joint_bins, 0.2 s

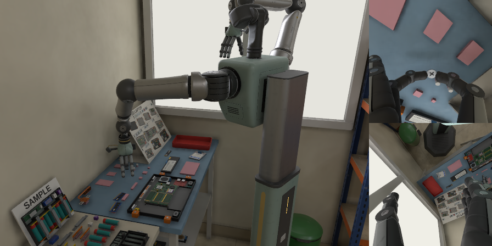R joints 0 147 60 121 -84 74 70, 292 -179 604, 0 0 -100, 0 100 0, 126, tips 0 -75 145, 23 74 147, 0 74 147, -23 74 147. L joints 87 42 -123 78 -55 5 -82, 562 346 33, 0 0 -100, 87 -50 0, 13, tips 0 18 129, 23 -95 135, 0 -13 131, -23 -95 135. Torso joints 816. Base. Camera -660 1139 790, 66 -67 -34, -71 -71 0

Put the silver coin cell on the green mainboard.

128 128 128 128 128 128 128 255 128 128 128 128 128 128 128 128 128 128 128 128 131 136 127 147 128 120 125 0 128 128 128 128 128 128 128 128 128 128 128 128 128 128 128 128
